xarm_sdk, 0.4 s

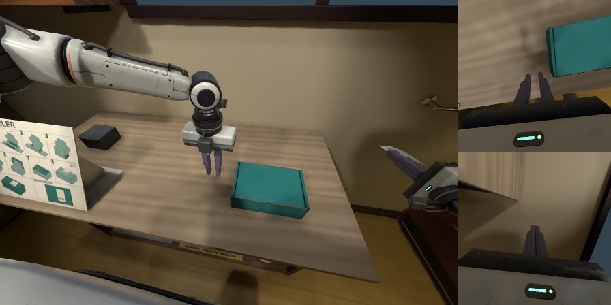R 623 -455 168, 98 13 -16, 16 2 99, 0. L 439 129 153, 0 0 -100, 0 -100 0, 20. Base. Head 12 45. Camera 149 16 542, 69 15 -71, 21 -98 0
right.set_servo_cartesian([622.6, -455.0, 168.0, 99.1, 0.0, 97.7])
right.set_gripper_position(0)
left.set_servo_cartesian([439.3, 128.8, 152.9, 179.9, 0.2, 0.0])
left.set_gripper_position(134)
base.move(0.0, 0.0, 0.0)
head.move(12.0, 45.0)

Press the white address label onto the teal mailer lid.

right.set_servo_cartesian([624.1, -453.0, 168.0, 99.2, 0.1, 97.6])
left.set_servo_cartesian([439.3, 130.4, 152.7, 179.7, 0.2, 0.0])
base.move(1.0, 0.0, -1.5)
head.move(11.9, 44.9)
